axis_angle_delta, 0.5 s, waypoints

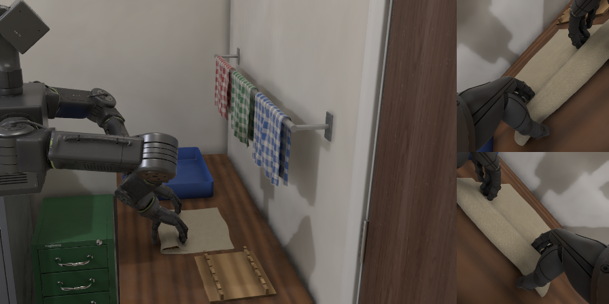R 437 -28 16, 3 0 -100, 100 6 3, 61, tips 12 2 105, 18 76 105, 3 76 105, -11 77 102, -23 78 91. L 453 135 16, 3 -1 -100, -98 19 -3, 61, tips 12 -3 104, 18 -76 105, 3 -76 105, -11 -76 102, -23 -77 91. Base. Camera 205 -1436 781, 26 91 -33, 96 -27 2

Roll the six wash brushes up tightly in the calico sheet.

right position: 0.0 0.0 -0.4; rotation: -0.23 -0.97 -0.01 1.3; gripper: 6.6; thumb: 0.0 -0.2 0.0; index: 0.0 0.3 0.0; middle: 0.0 0.2 0.0; ring: 0.0 0.2 0.0; little: 0.0 0.2 0.0
left position: 0.0 0.0 -0.4; rotation: -0.07 -1.00 -0.03 1.1; gripper: 6.7; thumb: 0.0 0.3 0.0; index: 0.0 -0.3 0.0; middle: 0.0 -0.3 0.0; ring: 0.0 -0.3 -0.1; little: 0.0 -0.3 -0.1
base: 0.0 0.0 0.0
